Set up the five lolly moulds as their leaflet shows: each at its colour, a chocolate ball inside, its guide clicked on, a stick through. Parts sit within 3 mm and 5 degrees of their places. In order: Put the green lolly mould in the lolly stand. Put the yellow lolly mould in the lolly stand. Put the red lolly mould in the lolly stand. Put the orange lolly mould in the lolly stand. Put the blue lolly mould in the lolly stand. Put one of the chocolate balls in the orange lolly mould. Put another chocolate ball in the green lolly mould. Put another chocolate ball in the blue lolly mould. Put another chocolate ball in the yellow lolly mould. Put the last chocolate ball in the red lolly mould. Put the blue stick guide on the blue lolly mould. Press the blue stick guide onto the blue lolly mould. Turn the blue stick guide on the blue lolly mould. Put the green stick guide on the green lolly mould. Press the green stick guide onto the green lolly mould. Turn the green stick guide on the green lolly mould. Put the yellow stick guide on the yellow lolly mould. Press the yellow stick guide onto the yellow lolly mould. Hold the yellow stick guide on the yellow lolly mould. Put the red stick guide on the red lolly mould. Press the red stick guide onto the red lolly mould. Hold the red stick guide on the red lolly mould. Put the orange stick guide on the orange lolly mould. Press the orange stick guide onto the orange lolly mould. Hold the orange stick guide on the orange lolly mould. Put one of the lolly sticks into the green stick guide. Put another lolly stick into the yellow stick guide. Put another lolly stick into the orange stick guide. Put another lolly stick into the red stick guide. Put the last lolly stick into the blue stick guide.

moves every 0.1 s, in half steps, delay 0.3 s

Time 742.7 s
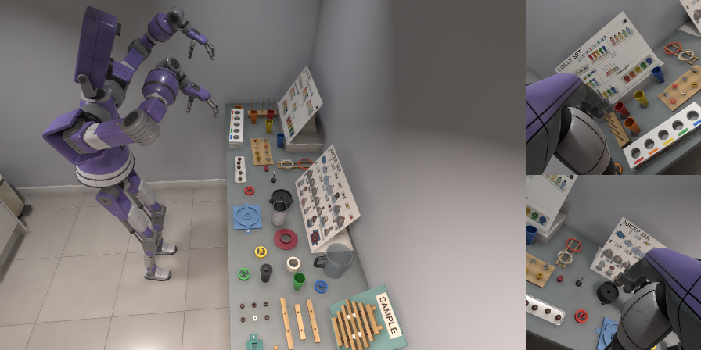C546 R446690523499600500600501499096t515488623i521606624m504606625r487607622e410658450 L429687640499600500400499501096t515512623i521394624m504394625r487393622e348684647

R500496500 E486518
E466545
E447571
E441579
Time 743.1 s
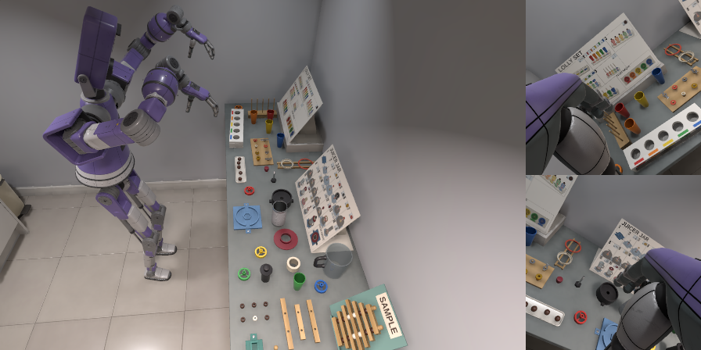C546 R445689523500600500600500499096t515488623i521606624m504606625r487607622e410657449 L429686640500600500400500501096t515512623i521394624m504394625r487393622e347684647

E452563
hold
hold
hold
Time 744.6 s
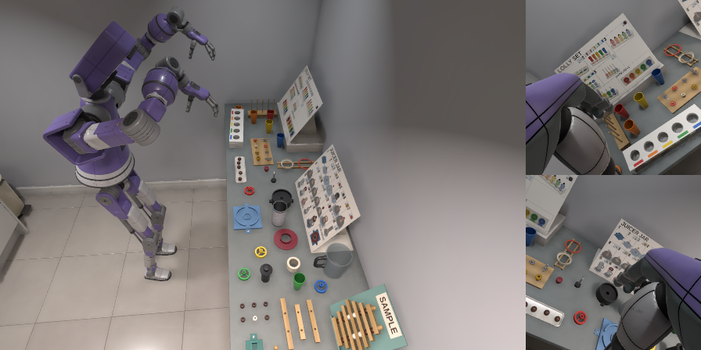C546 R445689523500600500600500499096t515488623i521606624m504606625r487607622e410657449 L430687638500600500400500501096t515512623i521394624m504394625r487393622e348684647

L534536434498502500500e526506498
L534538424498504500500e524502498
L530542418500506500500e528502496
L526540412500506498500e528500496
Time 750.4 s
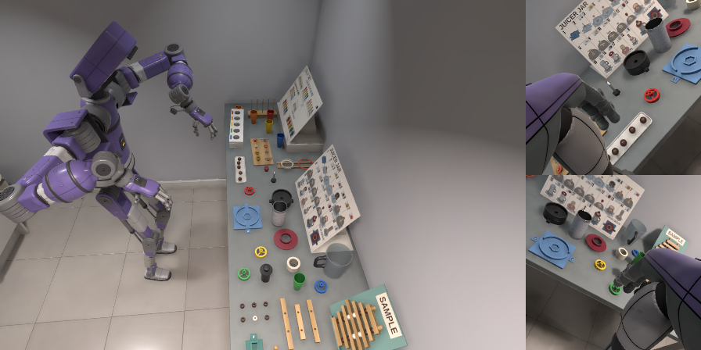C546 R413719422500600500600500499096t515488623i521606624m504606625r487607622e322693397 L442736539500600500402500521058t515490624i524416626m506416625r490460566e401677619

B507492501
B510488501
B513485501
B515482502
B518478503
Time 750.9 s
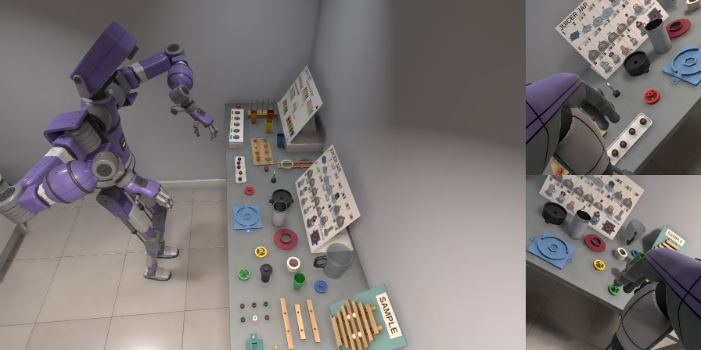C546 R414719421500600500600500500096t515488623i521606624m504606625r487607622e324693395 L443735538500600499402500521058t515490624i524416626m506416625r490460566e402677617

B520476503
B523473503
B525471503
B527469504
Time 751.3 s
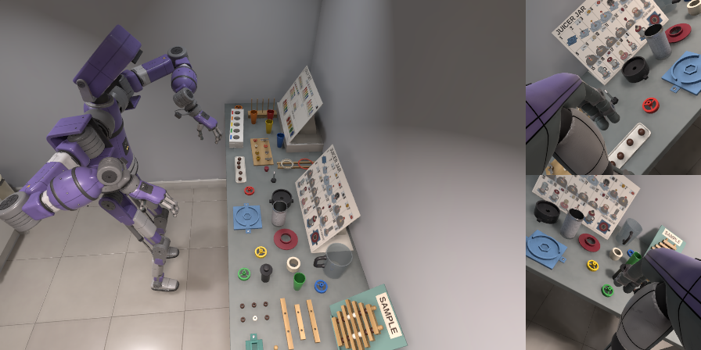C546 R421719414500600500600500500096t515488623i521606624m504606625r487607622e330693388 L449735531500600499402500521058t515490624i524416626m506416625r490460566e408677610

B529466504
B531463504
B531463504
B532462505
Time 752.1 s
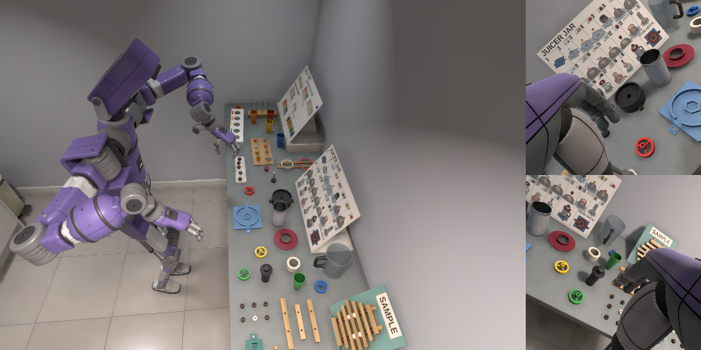C546 R446719389500600500600500502096t515488623i521606624m504606625r487607622e356693360 L472736506500600500402500518058t515490624i524416626m506416625r490460566e429677585

B535459505
B535459504
B535458504
B534460505
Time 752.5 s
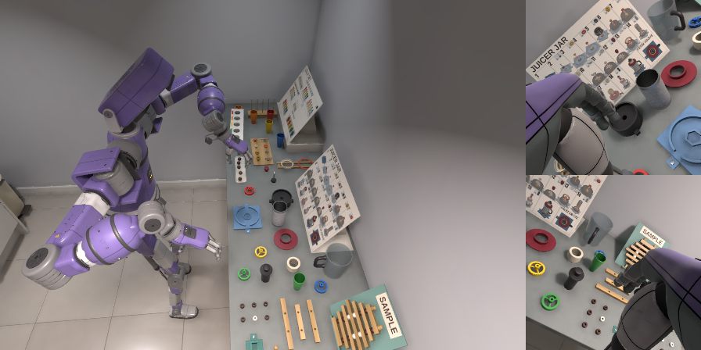C546 R463719373500600500600500504096t515488623i521606624m504606625r487607622e373693344 L487736491500600500401500517058t515490624i524416626m506416625r490460566e442677569

B534460505
B532463504
B531464504
B529465504
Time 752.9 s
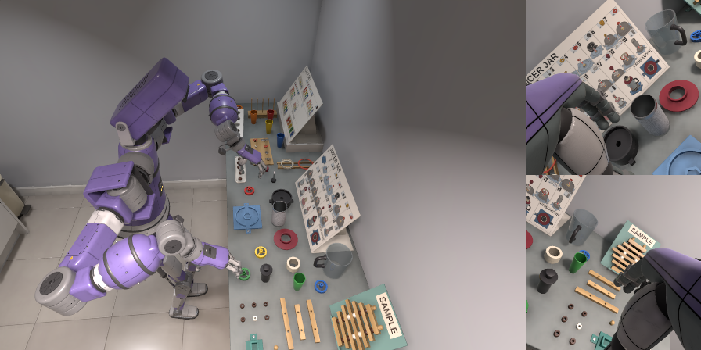C546 R479719358500600500600500505096t515488623i521606624m504606625r487607622e389693327 L501736476500600500401500516058t515490624i524416626m506416625r490460566e456677553

B527467504
B525470504
B523473503
B521475503
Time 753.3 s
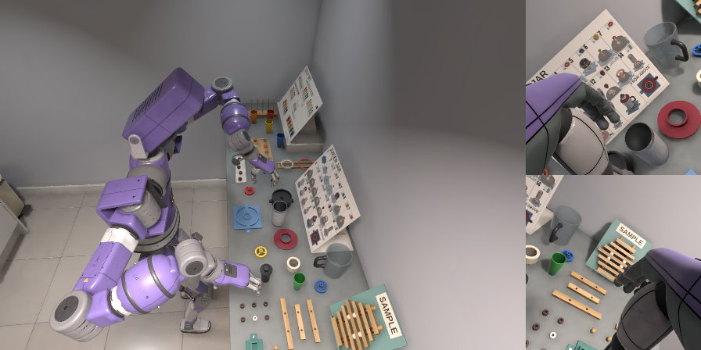C546 R493719345500600500600500506096t515488623i521606624m504606625r487607622e404693313 L514736464500600499401500514058t515490624i524416626m506416625r490460566e468677540

B519478502
B516481502
B514484502
B511487502
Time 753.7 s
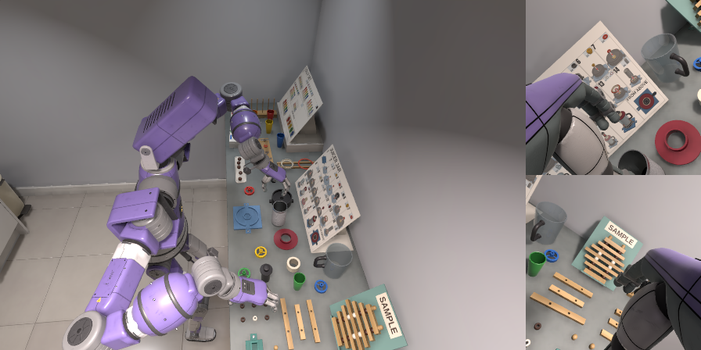C546 R505719335500600500600500507096t515488623i521606624m504606625r487607622e416693302 L524736454500600500401500514058t515490624i524416626m506416625r490460566e478677529

B508491501
B504495500
hold
hold
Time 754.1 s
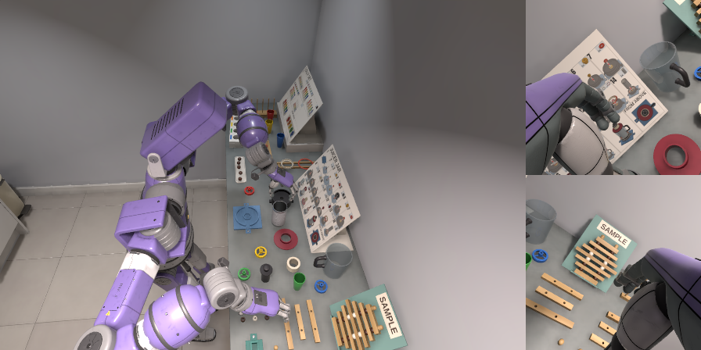C546 R512719329500600500600500508096t515488623i521606624m504606625r487607622e423693295 L531736447500600500401500513058t515490624i524416626m506416625r490460566e483677523

hold
hold
hold
hold
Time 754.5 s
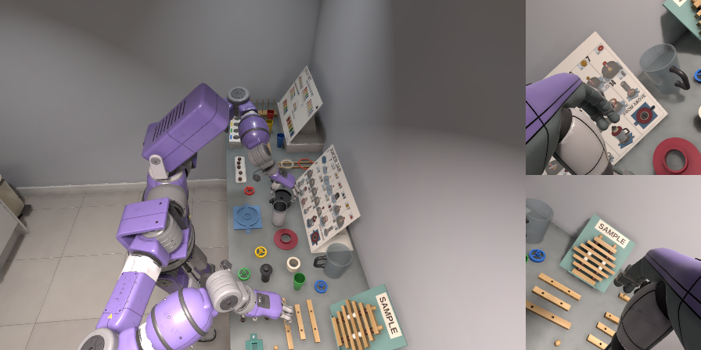C546 R513719328500600500600500508096t515488623i521606624m504606625r487607622e424693294 L532736446500600500401500513058t515490624i524416626m506416625r490460566e485677522

hold
hold
L506512472
L515526443
L523540420500502500500
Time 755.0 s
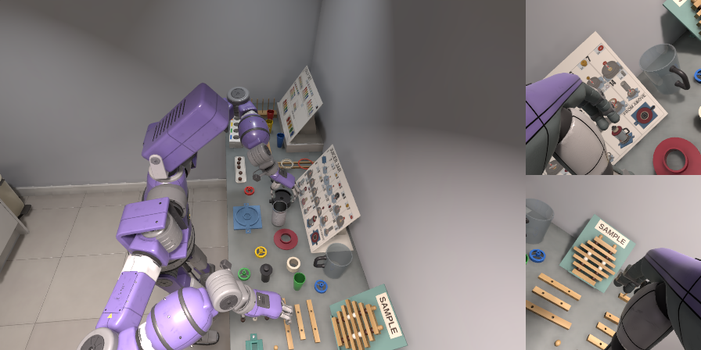C546 R513719328500600500600500508096t515488623i521606624m504606625r487607622e424693294 L532736446500600500401500513058t515490624i524416626m506416625r490460566e485677522

L526546410e564520417
L525548404500502500500e563522407
L525546404e553526406
L525548402e545534404
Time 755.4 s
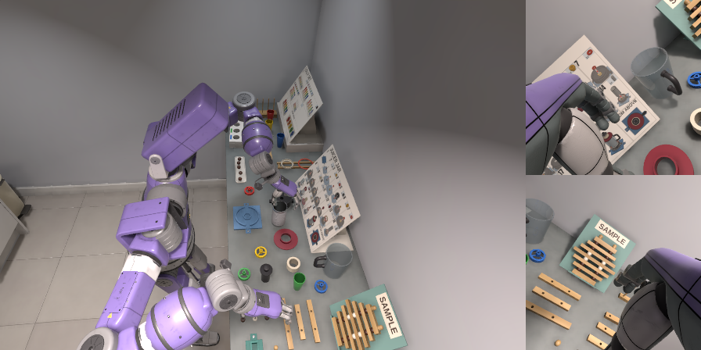C546 R513719328500600500600500508096t515488623i521606624m504606625r487607622e424693294 L534740437500600500401500513058t515490624i524416626m506416625r490460566e492679514

L527546402500502498500e537534403
L527546404e531534404
L527544402e523536402
L527544404498502500500e515536403
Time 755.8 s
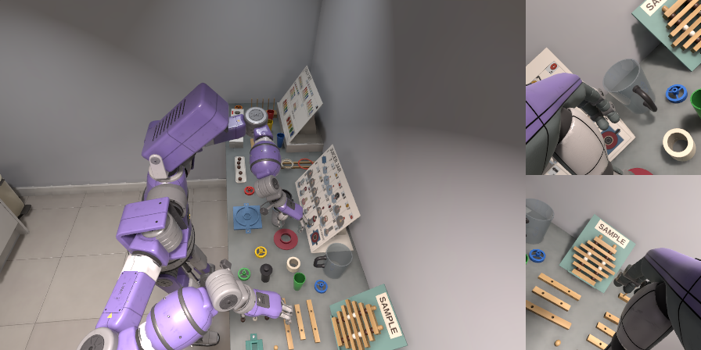C546 R513719328500600500600500508096t515488623i521606624m504606625r487607622e424693294 L539750417500600500401500514058t515490624i524416626m506416625r490460566e503684494

L524546408
L521548424500502498500
L517544441e493558441
L511540463e489564467
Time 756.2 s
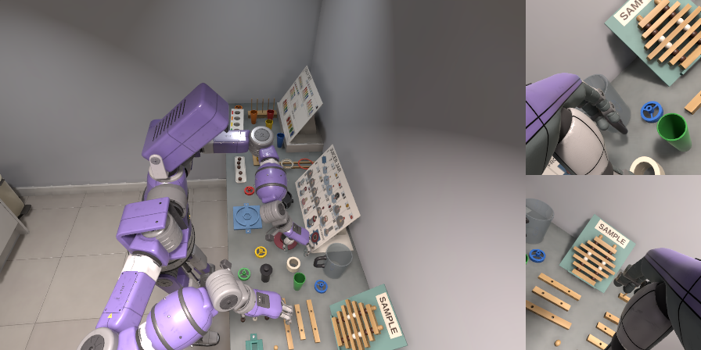C546 R513719328500600500600500508096t515488623i521606624m504606625r487607622e424693294 L545759397500600500401499516058t515490624i524416626m506416625r490460566e508691474

L506538480e489560483
L505524494e492534495
hold
L500500500
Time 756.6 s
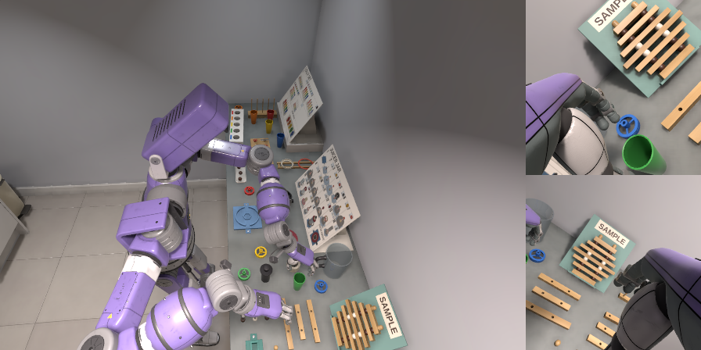C546 R513719328500600500600500508096t515488623i521606624m504606625r487607622e424693294 L548768384500600500401500516058t515490624i524416626m506416625r490460566e507702461

hold
L500500500
hold
L504502500
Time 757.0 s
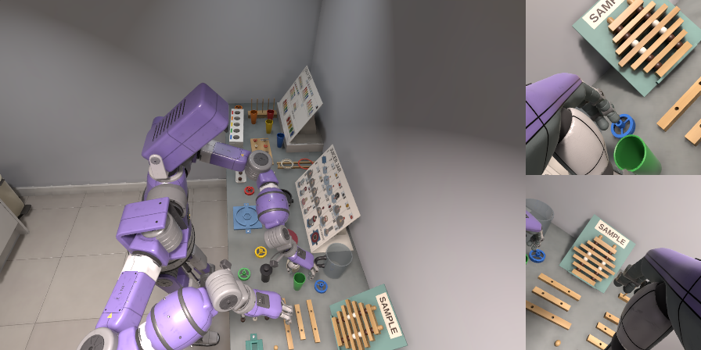C546 R513719328500600500600500508096t515488623i521606624m504606625r487607622e424693294 L548771383500600500401500516058t515490624i524416626m506416625r490460566e506706460

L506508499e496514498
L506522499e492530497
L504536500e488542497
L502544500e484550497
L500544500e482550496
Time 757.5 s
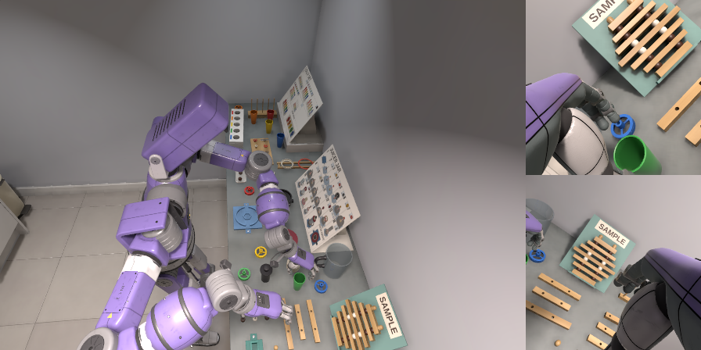C546 R513719328500600500600500508096t515488623i521606624m504606625r487607622e424693294 L549772383500600500401500517058t515490624i524416626m506416625r490460566e506707459

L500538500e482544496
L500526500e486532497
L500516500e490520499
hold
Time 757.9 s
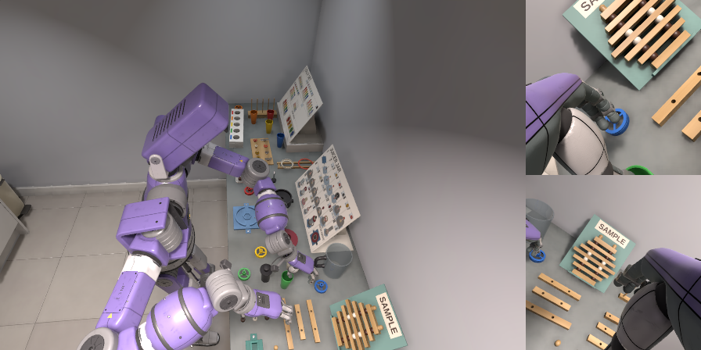C546 R513719328500600500600500508096t515488623i521606624m504606625r487607622e424693294 L549780383500600500401500516059t515490624i524416626m506416625r490460566e503717459

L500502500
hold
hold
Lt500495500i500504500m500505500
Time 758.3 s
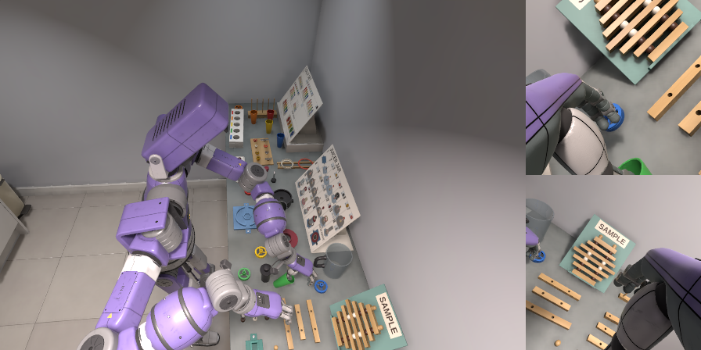C546 R513719328500600500600500508096t515488623i521606624m504606625r487607622e424693294 L549784383500600500401500516059t515490624i524416626m506416625r490460566e501721458

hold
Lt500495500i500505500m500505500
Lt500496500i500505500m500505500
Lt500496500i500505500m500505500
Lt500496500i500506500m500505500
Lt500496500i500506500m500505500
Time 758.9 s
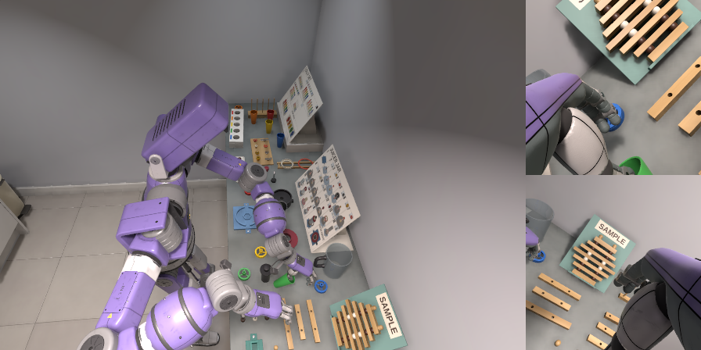C546 R513719328500600500600500508096t515488623i521606624m504606625r487607622e424693294 L549784383500600500401500516049t515485624i524420626m506421625r490460566e501721458

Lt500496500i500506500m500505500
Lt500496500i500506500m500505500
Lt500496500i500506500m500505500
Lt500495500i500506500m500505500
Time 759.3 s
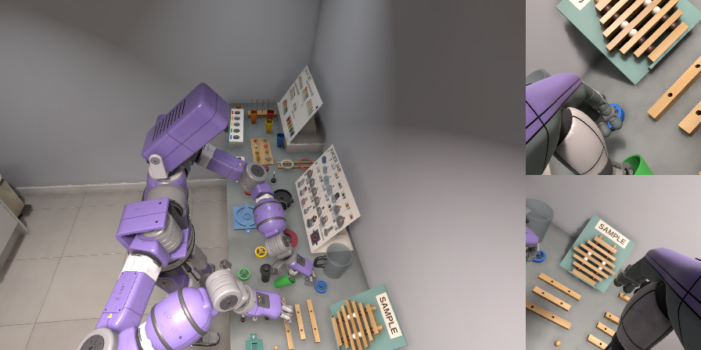C546 R513719328500600500600500508096t515488623i521606624m504606625r487607622e424693294 L549784383500600500401500516038t515481625i524428626m506428625r490460566e501721458

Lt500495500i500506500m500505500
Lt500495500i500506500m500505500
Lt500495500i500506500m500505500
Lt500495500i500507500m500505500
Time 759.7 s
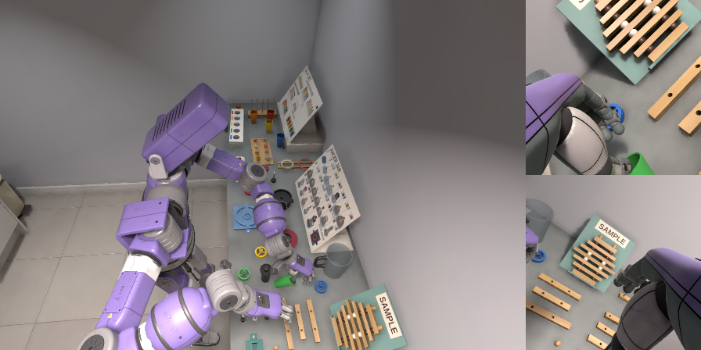C546 R513719328500600500600500508096t515488623i521606624m504606625r487607622e424693294 L549784383500600500401500516026t515476625i524435626m506434625r490460566e501721458

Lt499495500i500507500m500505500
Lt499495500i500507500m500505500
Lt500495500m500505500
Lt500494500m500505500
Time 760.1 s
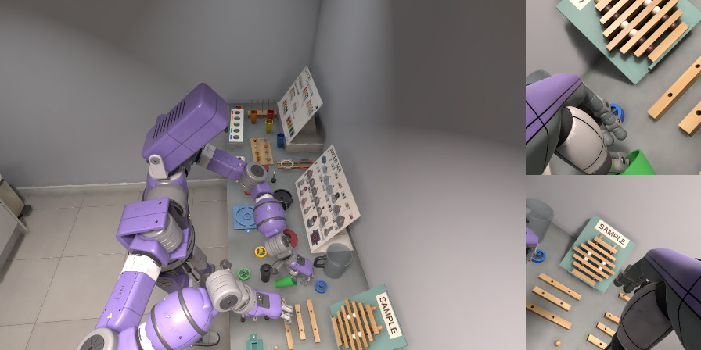C546 R513719328500600500600500508096t515488623i521606624m504606625r487607622e424693294 L549784383500600500401500516012t516469625i524443626m506440626r490460566e501721458

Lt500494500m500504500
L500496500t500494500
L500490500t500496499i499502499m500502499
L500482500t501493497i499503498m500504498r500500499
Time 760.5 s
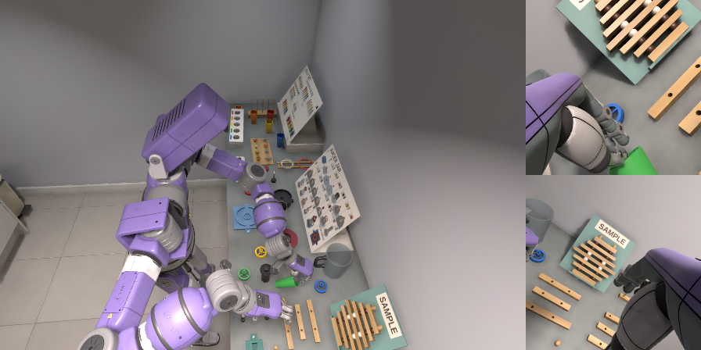C546 R513719328500600500600500508096t515488623i521606624m504606625r487607622e424693294 L549784383500600500401500516000t515463625i524449626m506447626r490460566e501721458

L500474500t501495498i499503499r500500497
L500476500t501496499i499502499m500502499
Lm500502499r500500497
Lr500499498
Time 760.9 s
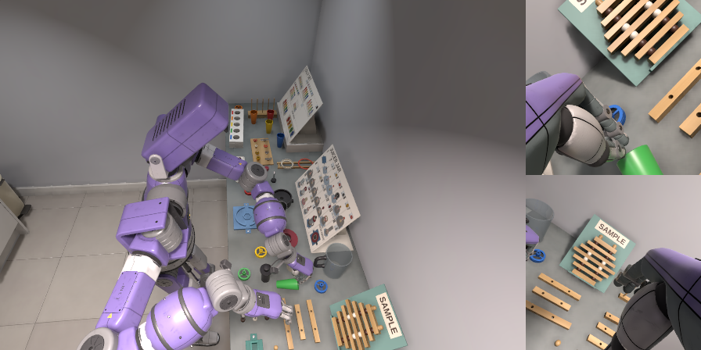C546 R513719328500600500600500508096t515488623i521606624m504606625r487607622e424693294 L549782383500600500401500516000t515459624i524450625m506449625r490460566e501721459

Lr500499498
hold
hold
hold
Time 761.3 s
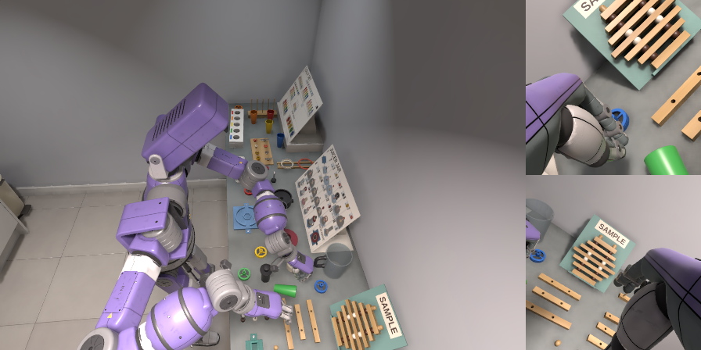C546 R513719328500600500600500508096t515488623i521606624m504606625r487607622e424693294 L549779383500600500401500516000t515459624i523450625m506450625r490459562e502719459

L500476500t500497498
L500452500t500505500i501494501m500493501r500500501
L500438500t500520501i503480502m501478502r500501504
L500448500t500528501i502469501m500469501r500501505
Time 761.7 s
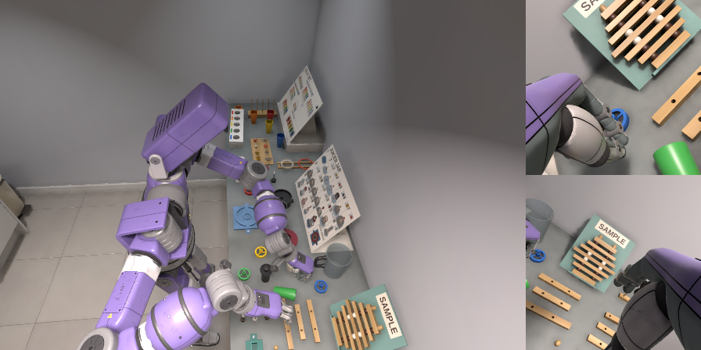C546 R513719328500600500600500508096t515488623i521606624m504606625r487607622e424693294 L549779383500600500401500516000t515459624i523450625m506450625r490459561e502719459

L500482500t500525500i500476500m500477499
L500518500i498486498m499487498e500502500
L498526500
L500510500m500498500
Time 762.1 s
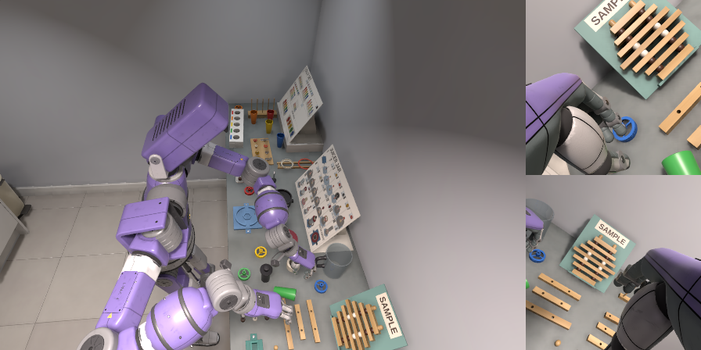C546 R513719328500600500600500508096t515488623i521606624m504606625r487607622e424693294 L549769383501600500401501516031t515476625i526430627m507429627r490460564e504715460

hold
hold
L496498502498516504500t500499500i500501500
L491498505495530506500m500501500
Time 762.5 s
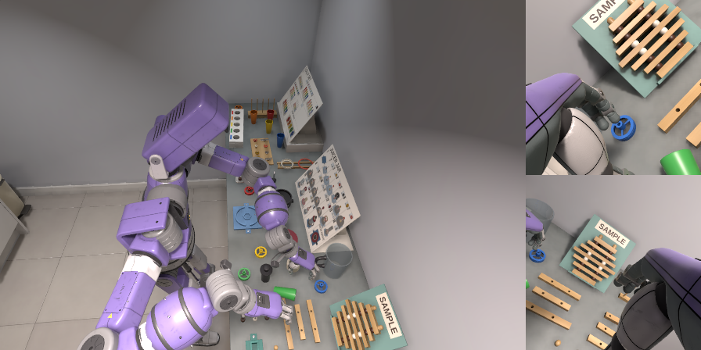C546 R513719328500600500600500508096t515488623i521606624m504606625r487607622e424693294 L549771383500600500401500516058t515490625i524417625m506416625r490460566e504716460

L489498507495538508500
L485500507495538508500
L485502507495538508500
L485502507495538508500
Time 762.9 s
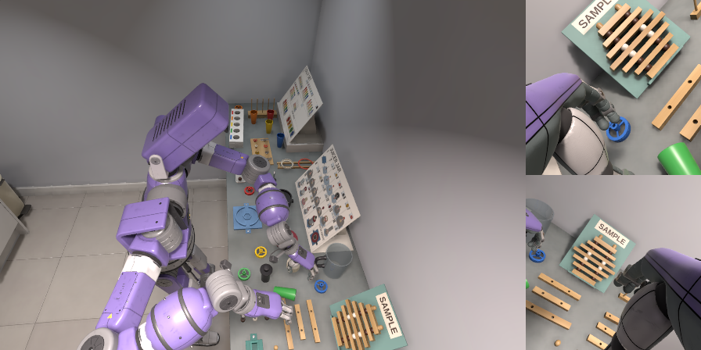C546 R513719328500600500600500508096t515488623i521606624m504606625r487607622e424693294 L548771384498600499404498529057t515490625i524417625m506417625r490460566e504716464

L485502507495538510500
L485500509493538509500e500490526
L485500509493538507500
L487498509495536508500
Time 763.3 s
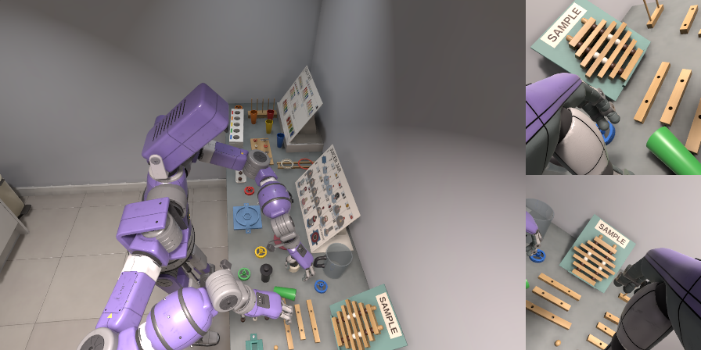C546 R513719328500600500600500508096t515488623i521606624m504606625r487607622e424693294 L545771385492600497416494554057t515489625i524417625m506417625r490460566e504715471

L485500509495538508500
L487496509495538508500
L487496509495538508500
L489498507495536508500
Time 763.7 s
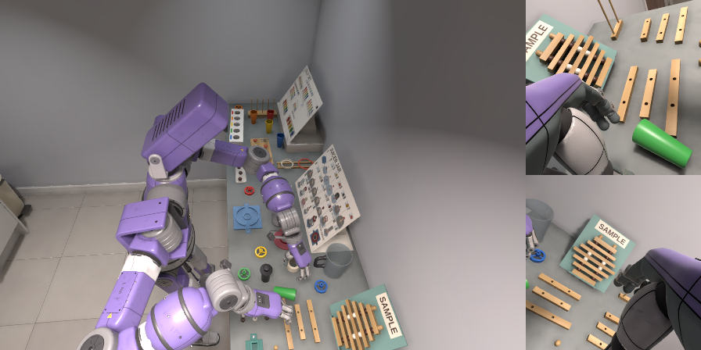C546 R513719328500600500600500508096t515488623i521606624m504606625r487607622e424693294 L541771387485599497434492575057t515489625i524417625m506417625r490460566e504714475

L494500503497524506500
hold
L498500500
hold
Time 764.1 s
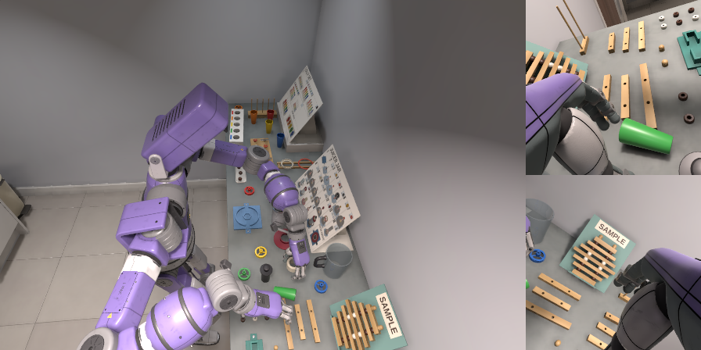C546 R513719328500600500600500508096t515488623i521606624m504606625r487607622e424693294 L539771388479598498455493589057t515489625i524417625m506417625r490460566e503715476

hold
B504496500
B512488501
B521479502
